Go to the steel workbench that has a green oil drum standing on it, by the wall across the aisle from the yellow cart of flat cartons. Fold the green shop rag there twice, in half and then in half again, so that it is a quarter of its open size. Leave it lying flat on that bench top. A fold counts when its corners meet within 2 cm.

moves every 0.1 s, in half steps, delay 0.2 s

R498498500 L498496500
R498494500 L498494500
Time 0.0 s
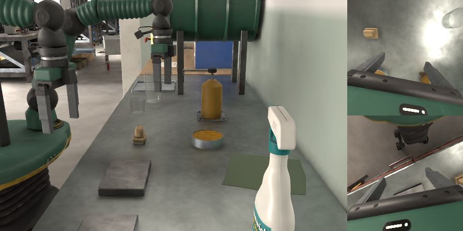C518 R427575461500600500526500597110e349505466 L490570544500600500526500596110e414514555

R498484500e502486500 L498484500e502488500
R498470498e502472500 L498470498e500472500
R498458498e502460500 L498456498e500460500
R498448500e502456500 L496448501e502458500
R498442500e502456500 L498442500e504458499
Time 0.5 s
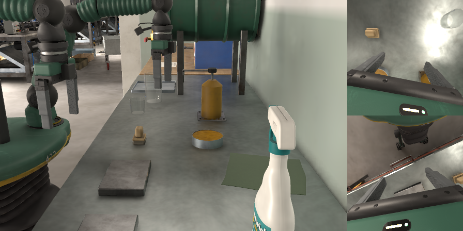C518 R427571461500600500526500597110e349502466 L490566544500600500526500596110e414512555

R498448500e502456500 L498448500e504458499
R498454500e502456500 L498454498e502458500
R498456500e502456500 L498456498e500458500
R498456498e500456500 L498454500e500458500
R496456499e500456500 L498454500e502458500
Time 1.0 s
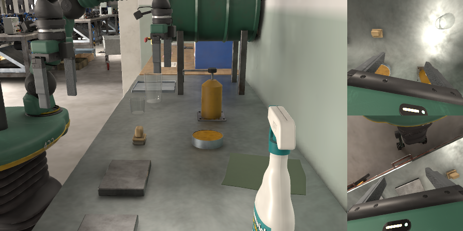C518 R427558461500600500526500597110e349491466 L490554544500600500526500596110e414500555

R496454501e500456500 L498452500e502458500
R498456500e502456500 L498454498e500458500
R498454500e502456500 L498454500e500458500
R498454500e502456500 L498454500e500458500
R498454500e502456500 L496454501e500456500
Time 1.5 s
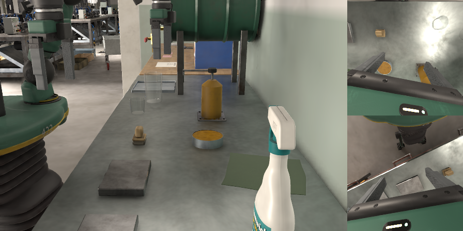C518 R427545461500600500526500597110e349477466 L490541544500600500526500596110e414487555

R498462498e502456500 L496460499e500456500
R498472498e502462500 L498472498e498460500
L498486500
hold
hold
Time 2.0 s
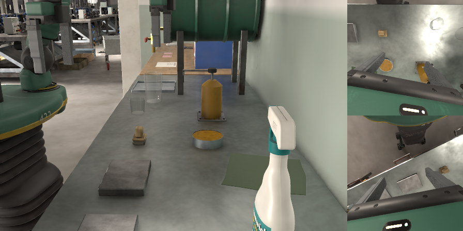C518 R427537461500600500526500597110e349468465 L490533544500600500526500596110e414477555

hold
hold
hold
B505496502
L498496498 B515488507
B526478512
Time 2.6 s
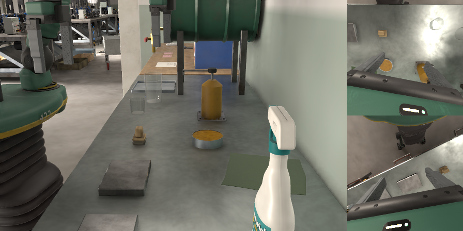C518 R427537461500600500526500597110e349468465 L490533545500600500526500596110e414477555

B535471516
R503502483 B542465519
B546463521
B547463521
B544466520
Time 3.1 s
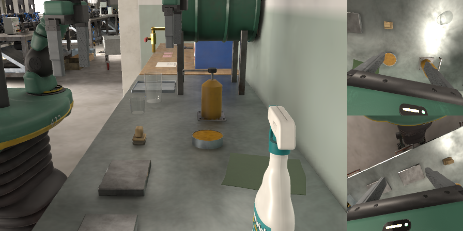C518 R443537447500600500521500598110e362468450 L502533534500600500521500598110e423477542

B537471517
B528478513
B518486508
B507494503
hold
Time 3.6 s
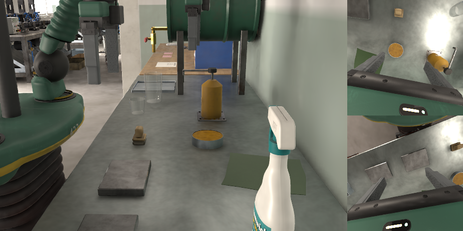C518 R463538431499600501515500599110e383468429 L516533522499600501515500599110e438477525

hold
hold
hold
hold
hold
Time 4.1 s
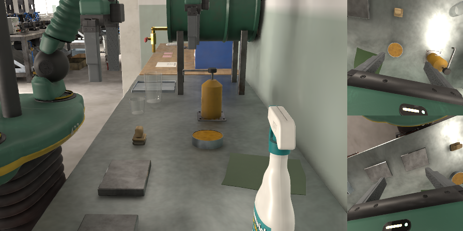C518 R463537433500600500514500599110e385468427 L516533524500600500514500599110e439477524

hold
hold
hold
R502498500500500500495 L500500498
R514506499500498500500 L505506487498506498500
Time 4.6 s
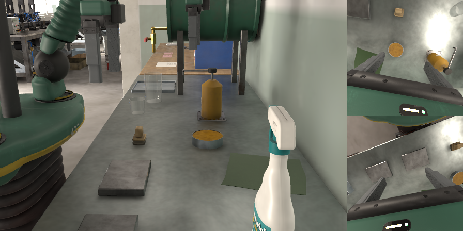C518 R463537432500600500514500599110e385468427 L516533523500600500514500599110e439477524

R531516502500494500487 L516518470495512495495
R564532503502488500500 L533538444489526488500
R595546505502484500487 L549558420484540483493
R609556504502480500500 L556568408479550480500
R611560503502478500486 L558572406477554476496
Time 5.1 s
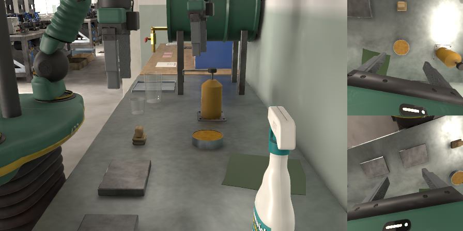C518 R473542432499600501508499600085e393468427 L521539514505600494528504596101e440477523

R609560504504476497500 L556572408476558474500
R606562506504474497486 L552572409476560474496
R603564505504474497500 L552574409474560473500
R601570505502476498500 L553578411474558473497
R599576504501478496500 L552582416474558475500
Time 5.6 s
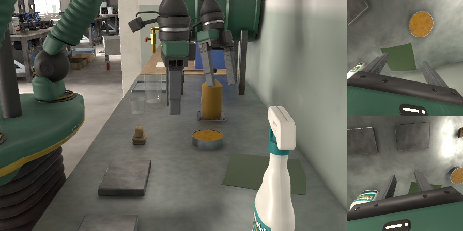C518 R502559434498600503487497599052e423476427 L536559490515594469572511568093e448482524

R593580503501480496500 L548586418477556476500
R574580503502486498500 L546592425477550476500
R554574503502492498500 L541596432479544480500
R531556500 L530590449487528484500
R512536499 L517576466492512491500
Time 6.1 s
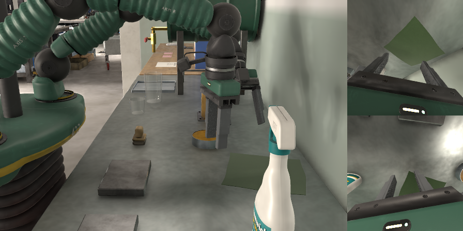C518 R526581435497600504471495596052e450498427 L550585468510581442598503520090e470508527

R500514498 L505552483497504496500
L498532492
R496496499 L498514498
hold
hold
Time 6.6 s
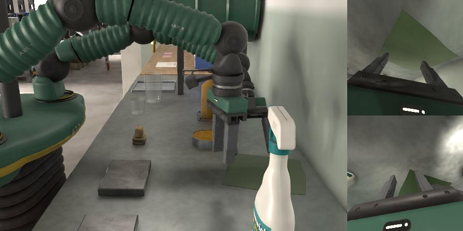C518 R528586435498600504471496595052e452501427 L553598463508579439599500514090e475518526

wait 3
R496496499 L496496499
R496494499 L496494499
hold
L496494499
hold
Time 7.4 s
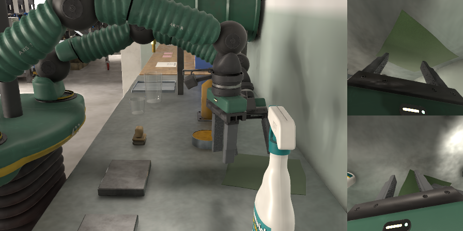C518 R528586434499600504471496595052e452501427 L553598463509579439599500514090e475518526

hold
L497518496
L499538494500498498500
L499538494
L500524498
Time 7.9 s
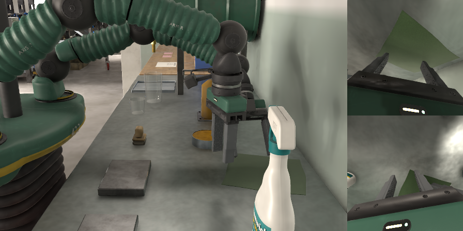C518 R527586434499600504471496595052e452501427 L552600463509579439599500514090e475519526

L498512500
L494508499
L484502499500494500500
L473502498500488500500
L460502494500482500500
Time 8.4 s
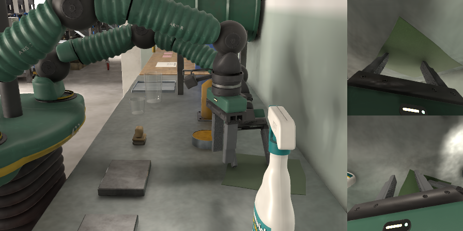C518 R528586434499600504471496595052e452501427 L552606462510579439599500516090e477522526

L450502494500480500500
L441502494502476500500
L437502493502474502500
L435502491500472502500
L435502491500472500500
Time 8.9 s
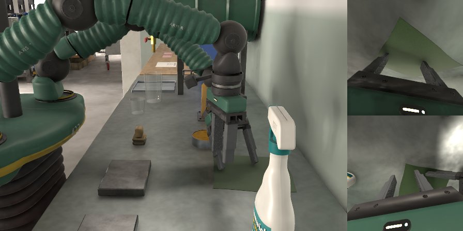C518 R527586435498600504471496595052e452501427 L542606461521578442594499533090e471509530

L435502493502472500500
L435502493502474502500
L441502494500476502500
L447502493500478502500
L456502495500480500500
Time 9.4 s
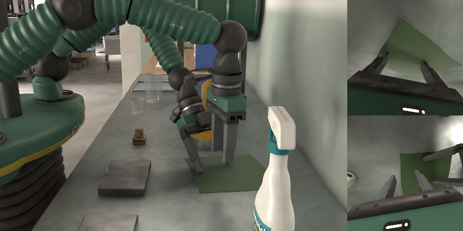C518 R527586435499600504471496595052e452501427 L526606459535578448583500556090e463497532

L462502496502484500500
L477502497
L489502496500498502500
R498498498
hold
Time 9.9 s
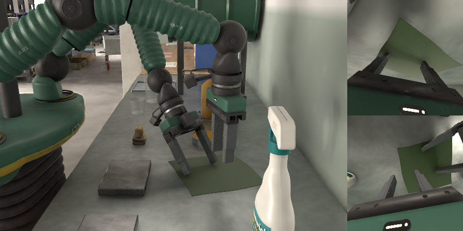C518 R527586434499600504471496595052e452501427 L518606458541578454575500566090e459493532

hold
R498508500
R498522500
R498542500
R500556500
R498566500
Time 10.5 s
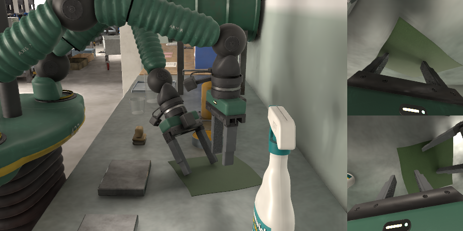C518 R527588435499600504471496595052e452501427 L518606458541578453575500566090e459493532

R498564500
R498548500
R500528500
R498518500
R498514500
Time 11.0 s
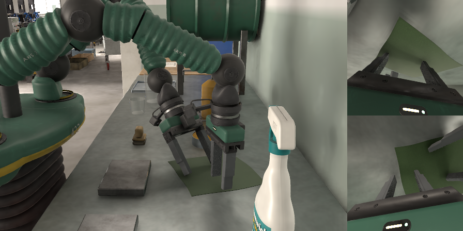C518 R527604435498600504471496595052e455507427 L518606458541578454575500566090e459493532

R496510503
R495506505
R493502514
R492498522
R492492522502500500497
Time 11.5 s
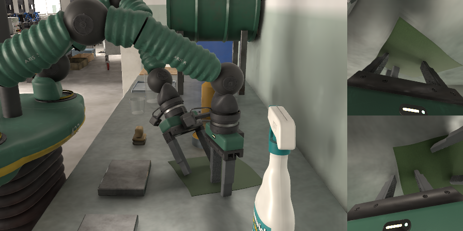C518 R527608435499600504471496595052e456508427 L518606458541578454575500566090e459493532

R495486513
R497480507506500501500
R497476507511500504500
R495474507515500505500
R494474509520500506500
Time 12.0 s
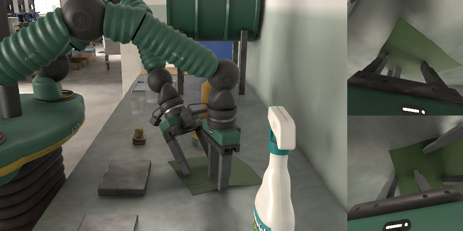C518 R526606439499600505471494595049e455506429 L518606458541578453575500566090e459493532

R494474509520500506500
R494478511518500506500
R493480516513500505500
R492484518509500502491
R494490518
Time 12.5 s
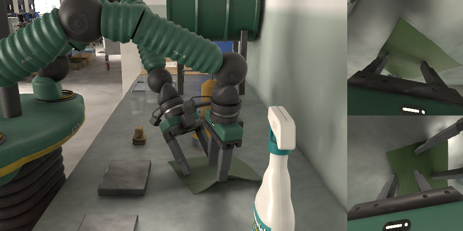C518 R525600442494598520471479593049e455507423 L518606458541578454575500566090e459493532

R495498513500500500500
hold
R496500503
hold
hold
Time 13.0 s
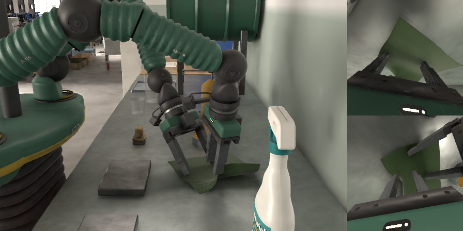C518 R524598445493597524471475593040e455506423 L518606458541578453575500566090e459493532

hold
hold
hold
R500498500
hold
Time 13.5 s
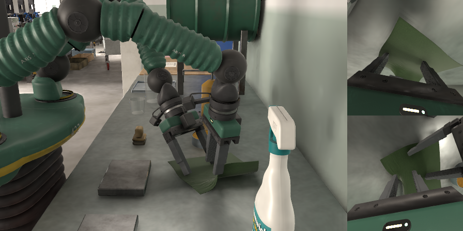C518 R524598446493597524472475593040e455506423 L518606458541578453575500566090e459493532

hold
hold
hold
hold
hold
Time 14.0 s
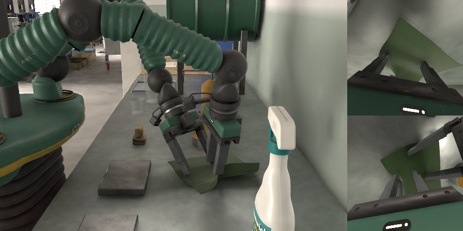C518 R524598446493597524472475593040e455506423 L518606458541578453575500566090e459493532

hold
hold
R498498498500500500508
R498498490
R498496482502500502511
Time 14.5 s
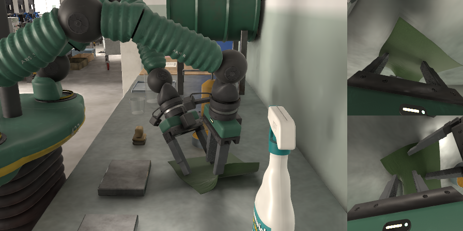C518 R524598446493597524472475593040e455506423 L518606458541578453575500566090e459493532

R499502476
R499510474502500500500
R497518474
R495520478
R497514486
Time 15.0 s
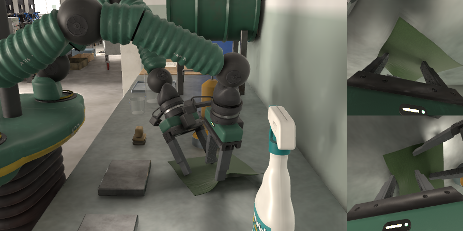C518 R524600441492597525472474592055e455507421 L518606458541578453575500566090e459493532

hold
R498498500
hold
hold
R511504496487500497496
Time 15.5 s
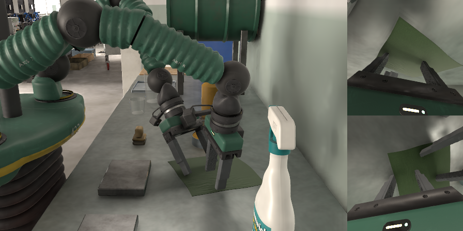C518 R524603438493597525472474592055e456508419 L518606458541578454575500566090e459493532

R523512491474502493500
R526516497469502490500
R523516501474500491500
R513514505485500495500
R504512507493500497500
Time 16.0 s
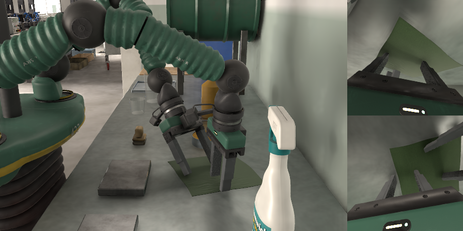C518 R528605437496599511472488595051e457509425 L518606458541578454575500566090e459493532

R496506511
R493498516502500500500
R493488516511500504500
R495480507520500506500
R498476500526500509500
